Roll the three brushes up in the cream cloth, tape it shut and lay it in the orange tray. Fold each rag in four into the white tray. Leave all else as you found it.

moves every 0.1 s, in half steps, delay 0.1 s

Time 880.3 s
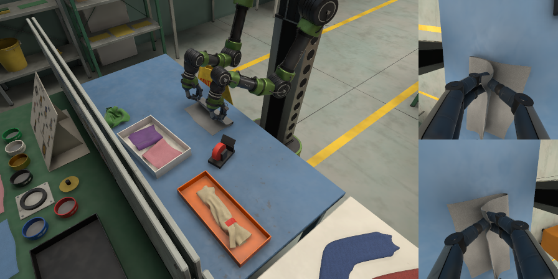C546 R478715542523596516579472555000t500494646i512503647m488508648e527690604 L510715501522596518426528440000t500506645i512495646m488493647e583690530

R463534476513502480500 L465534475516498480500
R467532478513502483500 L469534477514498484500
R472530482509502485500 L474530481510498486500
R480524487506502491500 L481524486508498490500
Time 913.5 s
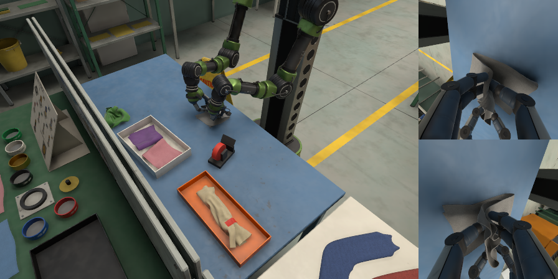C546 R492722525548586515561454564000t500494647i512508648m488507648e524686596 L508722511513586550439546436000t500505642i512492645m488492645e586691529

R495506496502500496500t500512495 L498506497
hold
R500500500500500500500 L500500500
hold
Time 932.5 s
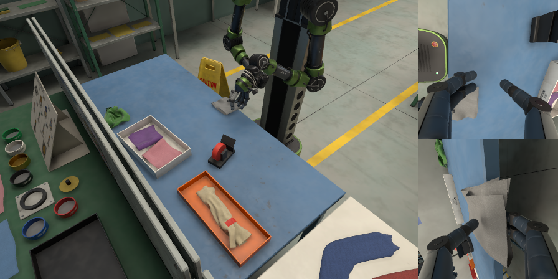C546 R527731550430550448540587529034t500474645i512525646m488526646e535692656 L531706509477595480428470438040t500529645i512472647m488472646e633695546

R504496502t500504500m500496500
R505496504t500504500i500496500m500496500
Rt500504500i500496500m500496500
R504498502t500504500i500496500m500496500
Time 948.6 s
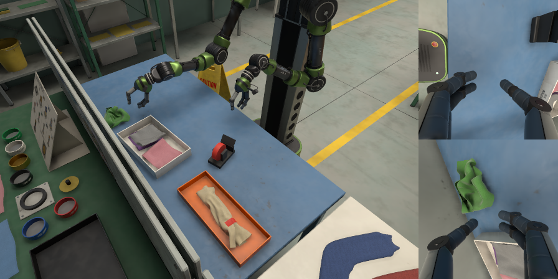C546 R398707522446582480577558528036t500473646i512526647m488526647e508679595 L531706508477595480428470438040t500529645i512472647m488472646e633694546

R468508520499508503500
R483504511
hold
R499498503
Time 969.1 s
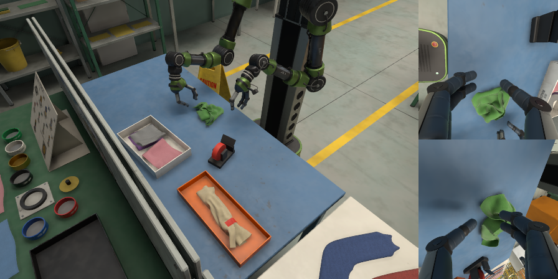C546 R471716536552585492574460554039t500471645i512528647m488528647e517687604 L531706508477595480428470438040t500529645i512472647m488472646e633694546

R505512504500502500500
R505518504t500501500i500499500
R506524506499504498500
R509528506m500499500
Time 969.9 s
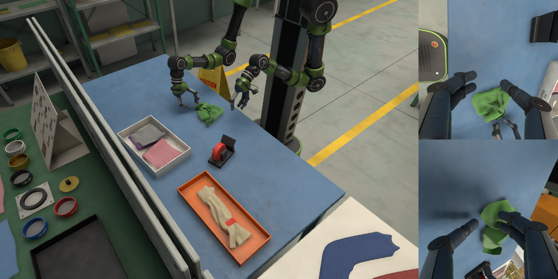C546 R473724538553584491575459552032t500475645i512524646m488525646e520689607 L531706508477595480428470438040t500529645i512472647m488472646e633694546

R522510512t500503500i500498500m500498500
R523506514t500507498i500495499m500494499
R519504512t500500501i500499500m500499500
Rt500504499i500496499m500496499
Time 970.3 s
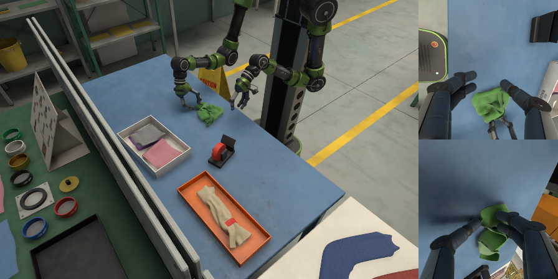C546 R476726540553585490575459552024t500480644i512521646m488521646e523690609 L531706509477595480428470438040t500529645i512472647m488472646e633694546

R508502505t500499502i500499501m500499501
Rt500504499i500497500m500497500
Rt500510497i500493498m500492498
Rt500517493i500487496m500487496
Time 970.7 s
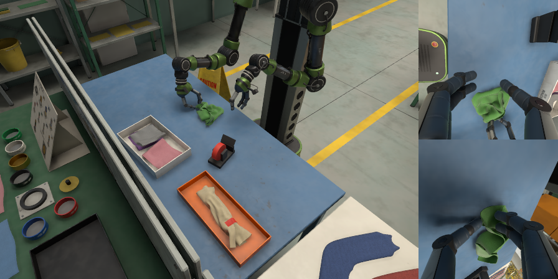C546 R478726540553584490575459552022t500481645i512519646m488519646e525691610 L531706508477595480428470438040t500529645i512472647m488472646e633694546

R501500502
R500500500i500491498m500491498
R499502498t500505499i500494499m500494499
R497500499
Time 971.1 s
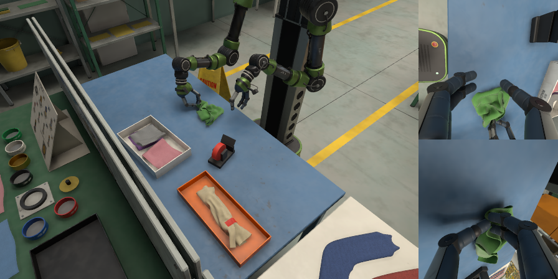C546 R478726540553584490575459552000t500495639i512508643m488508643e525691610 L531706508477595480428470438040t500529645i512472647m488472646e633694546

R496500498t500505499i500495498m500495498
R496500498t500506498i500494498m500494498
hold
hold
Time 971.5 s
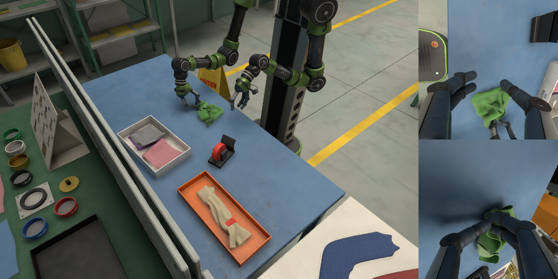C546 R477727540553584490575459552000t500496640i512507643m488507644e524691610 L531706508477595480428470438040t500529645i512472647m488472646e633694546

R500500500t500506498i500494498m500493498
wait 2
Rt500507497i500493498m500492497
hold
Rt500508497i500493497
Ri500493497
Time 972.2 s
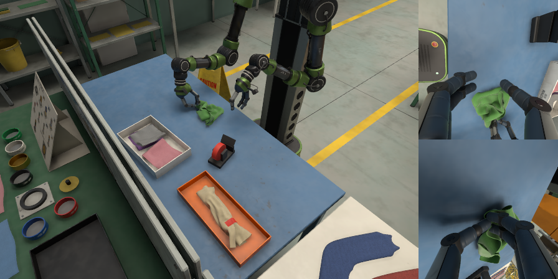C546 R476727539553584490575459552000t500496641i512506644m488507645e524691609 L531706508477595480428470438040t500529645i512472647m488472646e633694546

Rm500492497
Rt500508496i500492497m500491496
hold
Rt500509496
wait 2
R501496502499500503500
R501490502m500490496
R504482502500502507500
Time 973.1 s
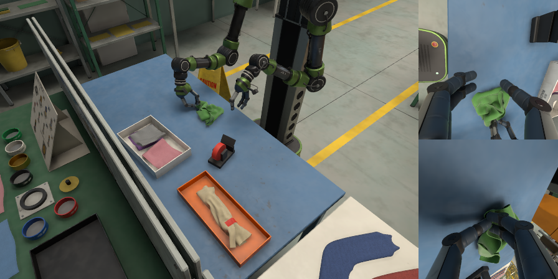C546 R476727539552585490575460552000t500497642i512506645m488507645e524691610 L531706508477595480428470438040t500529645i512472647m488472646e633694546

R507474503499502510500
R508468502499502513500i500491496
R510464501500502514500
R512460500500502514500
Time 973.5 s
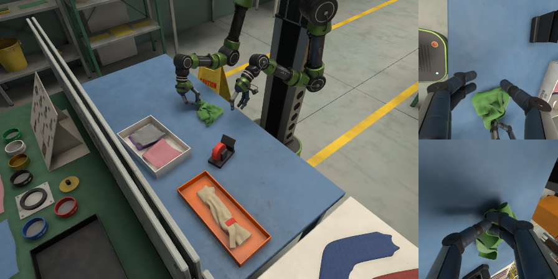C546 R477723540548587489578464551000t500497642i512506645m488506645e526691610 L531706508477595480428470438040t500529645i512472647m488472646e633694546

R512460500498502515500
R510460501498502515500
R512460500498502515500
R511460498498502515500
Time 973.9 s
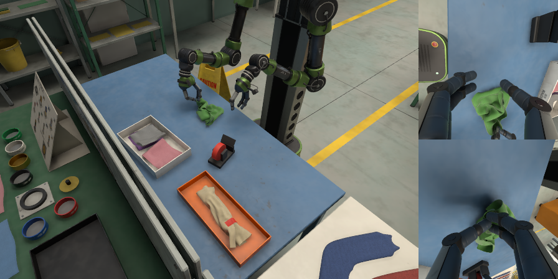C546 R479716540539591488582472550000t500497642i512506645m488506645e528692611 L531706508477595480428470438040t500529645i512472647m488472646e633694546

R511460498497502514500
R511464498499500513500
R511468498498500511500
R507474500498500508500
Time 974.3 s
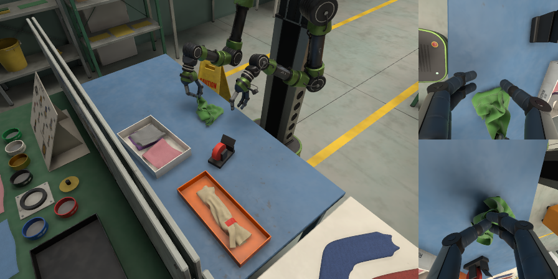C546 R480709539531594486584480550000t500497642i512506645m488506645e530693612 L531706508477595480428470438040t500529645i512472647m488472646e633694546

R506482501499500506500
hold
R503496501
hold
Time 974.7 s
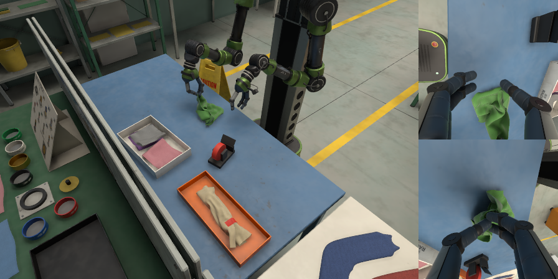C546 R481707539528595486585483550000t500497642i512506645m488506645e531693612 L531706508477595480428470438040t500529645i512472647m488472646e633694546

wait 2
R502492499499502503500 L500498500501500502500
R501486497499502506500 L499496498m500499500
R500472496496502509500 L498494497505498504500
R500460493494502513500 L494490494507498507500t500501500i500499499
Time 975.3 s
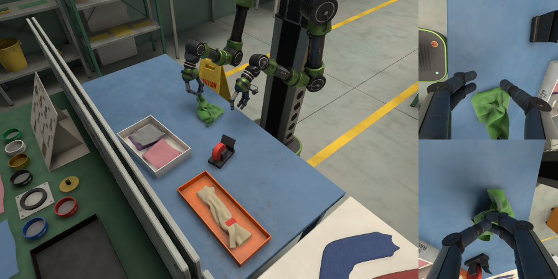C546 R481706539526595485585484550000t500497642i512506645m488506645e531693611 L531705508477595480428469438040t500529645i512472647m488472646e633694546

R498448489495502518500 L491488494508496509500
R497440488494504520500 L490486492509496511500m500499500
R499434487493504523500 L489486490512496511500i500499500
R499434487492504521500 L489486490512496511500t500501500
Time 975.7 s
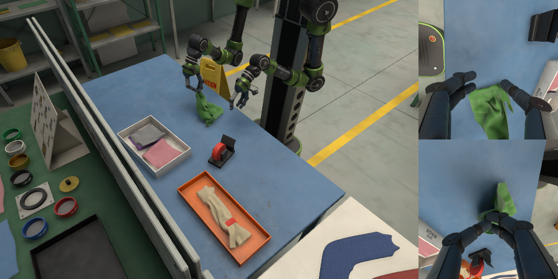C546 R480698537517597482587494549000t500497642i512506645m488506645e531692610 L529704507473595484431469435042t500530645i512471646m488471646e632695547

R498432485492504521500 L489486490512496511500
R496434486492504521500 L488486489512496511500i500499500m500499500
R493434485492504521500 L487486487513496513500
R491436486492504521500 L484486486513494513500t500501500i500499500m500499500
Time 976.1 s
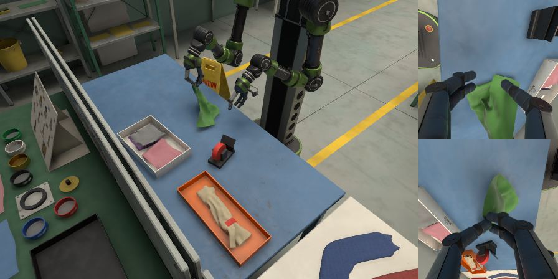C546 R479688534506597478588506547000t500497642i512506645m488506645e530691607 L528702506467594489434469432043t500531645i512471646m488471646e630695548

R489436486492504521500 L483488487512494516500
R486436485492504521500 L480488487512494516500t500501500i500499500m500499500
R486436485492504521500t500509496 L480488484512494516500
R483436485492504521500 L478488483515492516500t500501500i500498500m500498500
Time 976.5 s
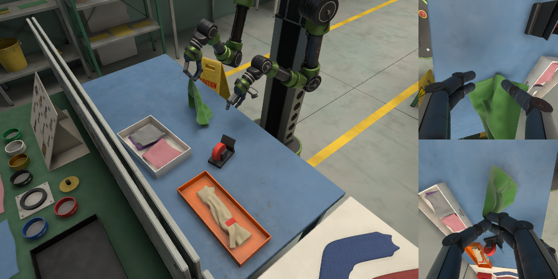C546 R477676531491596473588521544000t500497642i512506645m488507645e529690602 L524700503459591496439470427045t500532645i512470646m488470646e627695548

R483438485492504521500 L478488483515492516500i500499500
R481438486491506520500 L478488483513492518500t500501500i500499500
R481438486491504520500 L478488483513492518500t500501500i500499500
R481438486491504520500 L478490483513494518500t500502500m500499500
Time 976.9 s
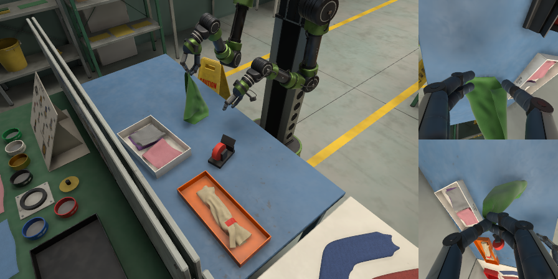C546 R473665528479593469585533540000t500498642i512506645m488507645e528688598 L520698500450587502446470422047t500532645i512469646m488468646e624696547

R481438488491504520500 L475490483515494519500i500499500
R479438490490504518500 L474492481515494519500i500498500m500498500
R479438492490504518500 L474492481515492519500m500499500
R479438492490504518500 L474492481515492519500t500501500m500499500
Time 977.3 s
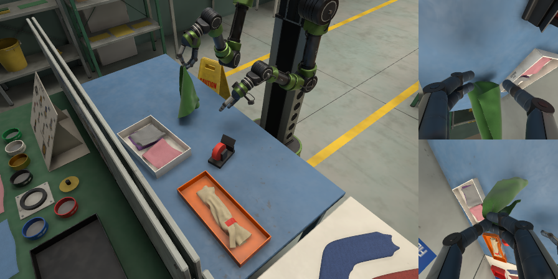C546 R469655526468588465582544536000t500498642i512506645m488507645e526685593 L515696497441580507452472417049t500534645i512468646m488468646e622696547

R481442493492504517500 L476494484515494519500
R482450495492502514500 L480494487511494517500
R488462496495502510500 L485494491509496514500
R492474498 L490496495
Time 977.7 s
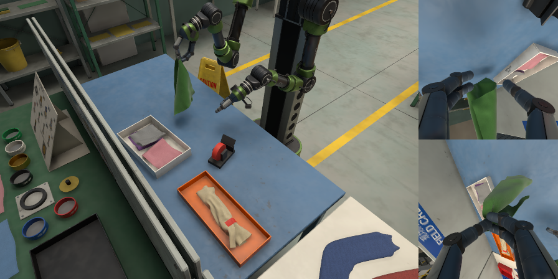C546 R465645524459582461578554532000t500498642i512506645m488507645e524683589 L510695494432573511458474413051t500535645i512467646m488467646e620696546

R496484500498500504500 L493496497503498505500
R498492501
hold
hold
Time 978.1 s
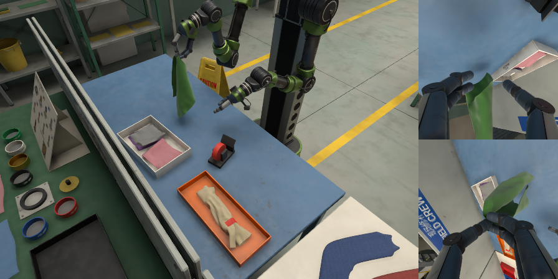C546 R464642523457581460576557531000t500498642i512506645m488507645e523682587 L509694493429570512460475412051t500535645i512467646m488467646e620696546

hold
hold
L500500504
hold
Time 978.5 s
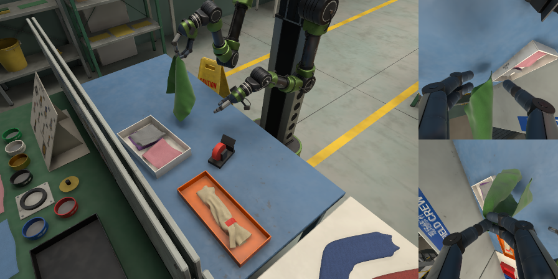C546 R464642523456580460576557531000t500498642i512506645m488507645e523682588 L509694493429570512460475412051t500535645i512467646m488467646e620696546

hold
L500498504
hold
hold
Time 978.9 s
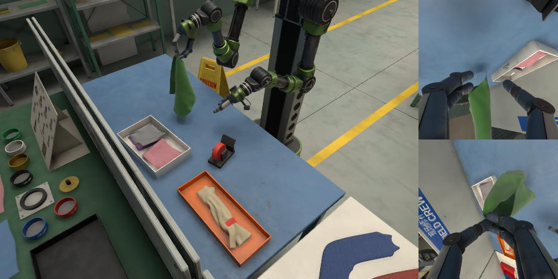C546 R464642523456580460576557531000t500498642i512506645m488507645e523682588 L509695493429570512460475412051t500535645i512467646m488467646e620696546

hold
hold
hold
hold
